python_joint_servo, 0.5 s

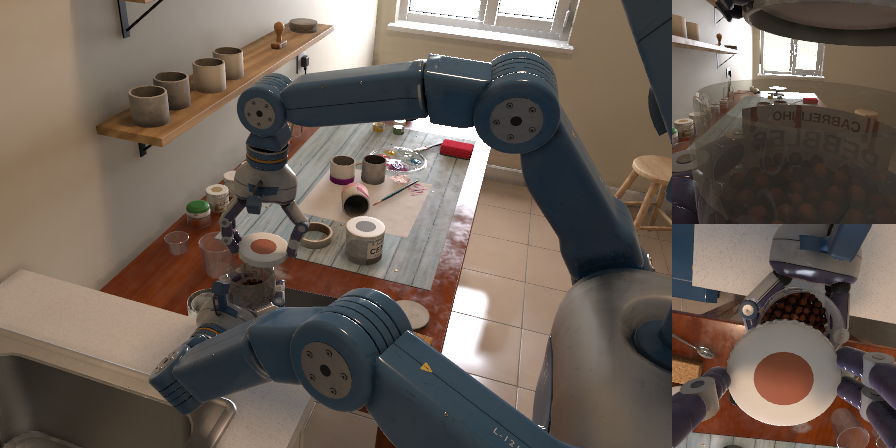R joints 150 -10 72 8 -73 -11, 610 -150 321, 6 0 -100, 97 24 6, 72, tips 0 -46 146, 12 43 146, -12 44 147. L joints 112 -19 64 107 -82 -45, 630 -168 230, 0 -100 0, -100 0 0, 34, tips 0 40 144, 12 -10 145, -12 -12 146. Torso joints 640. Camera 293 522 832, 24 -81 -53, -95 -32 5
right.servo_j([2.614, -0.169, 1.265, 0.143, -1.269, -0.187])
right.gripper.move(0.072)
right.move_thumb(0.000, -0.046, 0.146)
right.move_index(0.012, 0.043, 0.146)
right.move_middle(-0.012, 0.044, 0.147)
left.servo_j([1.954, -0.331, 1.117, 1.872, -1.429, -0.778])
left.gripper.move(0.034)
left.move_thumb(0.000, 0.040, 0.144)
left.move_index(0.012, -0.010, 0.145)
left.move_middle(-0.012, -0.012, 0.146)
torso.move(0.640)

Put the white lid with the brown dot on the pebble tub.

right.servo_j([2.601, -0.208, 1.276, 0.188, -1.240, -0.186])
right.gripper.move(0.057)
right.move_thumb(0.000, -0.022, 0.142)
right.move_index(0.012, 0.024, 0.144)
right.move_middle(-0.012, 0.023, 0.144)
left.gripper.move(0.019)
left.move_thumb(0.000, 0.019, 0.142)
left.move_index(0.012, 0.009, 0.138)
left.move_middle(-0.012, 0.009, 0.138)
